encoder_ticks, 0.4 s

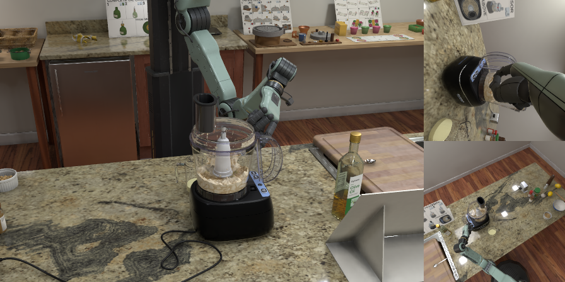R joints -12 34 106 -55 -101 -20, 667 -76 228, -15 -71 -68, 97 -25 5, 0, tips 41 93 113, 37 132 145, 7 49 78, -14 45 70. Torso joints 669. Base. Camera 1835 -788 873, -80 40 -44, 44 90 1
1911,2435,3249,1423,894,1823,0,41,93,113,37,132,145,7,49,78,-14,45,70,669,0,0,2048

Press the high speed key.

1937,2397,3234,1479,912,1857,0,42,93,113,37,132,145,7,49,78,-14,45,70,669,0,0,2048
